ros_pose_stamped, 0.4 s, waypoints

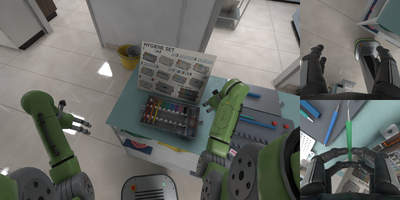R 476 -392 939, 28 -6 -96, -34 93 -16, 4, tips 18 -10 131, 18 10 131, -18 6 129, -18 -6 129. L 381 334 988, 0 0 -100, 0 -100 0, 126, tips 18 74 147, 18 -74 147, -18 -74 147, -18 74 147. Base. Head -6 57. Camera 102 -7 1639, 54 -5 -84, -10 -100 0
right_pose: {position: {x: 0.4757, y: -0.3918, z: 0.9387}, orientation: {x: -0.183, y: 0.973, z: -0.056, w: 0.132}}
right_gripper: {position: 0.0041}
right_thumb: {thumb_x: 0.0185, thumb_y: -0.0103, thumb_z: 0.1310}
right_index: {index_x: 0.0184, index_y: 0.0098, index_z: 0.1313}
right_middle: {middle_x: -0.0184, middle_y: 0.0061, middle_z: 0.1293}
right_ring: {ring_x: -0.0184, ring_y: -0.0058, ring_z: 0.1294}
left_pose: {position: {x: 0.3815, y: 0.3344, z: 0.9875}, orientation: {x: -1.000, y: 0.000, z: 0.001, w: 0.001}}
left_gripper: {position: 0.1261}
left_thumb: {thumb_x: 0.0184, thumb_y: 0.0740, thumb_z: 0.1466}
left_index: {index_x: 0.0184, index_y: -0.0741, index_z: 0.1465}
left_middle: {middle_x: -0.0184, middle_y: -0.0741, middle_z: 0.1465}
left_ring: {ring_x: -0.0184, ring_y: 0.0741, ring_z: 0.1465}
base: {forward: 0.0000, left: 0.0000, turn_left: 0.000}
head: {pan: -0.099, tilt: 1.000}

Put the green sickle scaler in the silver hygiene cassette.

right_pose: {position: {x: 0.4818, y: -0.3151, z: 0.9385}, orientation: {x: -0.481, y: 0.865, z: -0.009, w: 0.143}}
right_gripper: {position: 0.0000}
right_thumb: {thumb_x: 0.0184, thumb_y: -0.0046, thumb_z: 0.1275}
right_index: {index_x: 0.0184, index_y: 0.0009, index_z: 0.1255}
right_middle: {middle_x: -0.0184, middle_y: 0.0006, middle_z: 0.1262}
right_ring: {ring_x: -0.0184, ring_y: -0.0001, ring_z: 0.1260}
left_pose: {position: {x: 0.3814, y: 0.3343, z: 0.9876}, orientation: {x: -1.000, y: 0.000, z: 0.000, w: 0.000}}
